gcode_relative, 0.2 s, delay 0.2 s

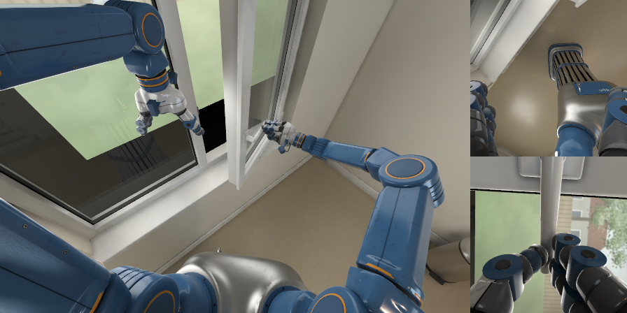R 640 -60 1270, 40 92 0, 0 0 100, 1, tips 0 -12 117, 15 12 121, -15 11 121. L 391 213 1478, 0 0 -100, 0 -100 0, 115, tips 0 72 116, 15 -71 117, -15 -71 117. Camera 54 6 1805, 62 8 -78, 12 -99 0

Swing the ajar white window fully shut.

T1 G91 G1 X11.2 Y27.4 Z0.4 A0.1 B0.0 C-3.4 S0.0
T1 M100 (thumb) 0.0 0.9 -0.4
T1 M100 (index) 0.0 -0.5 0.9
T1 M100 (middle) -0.1 -2.5 0.6
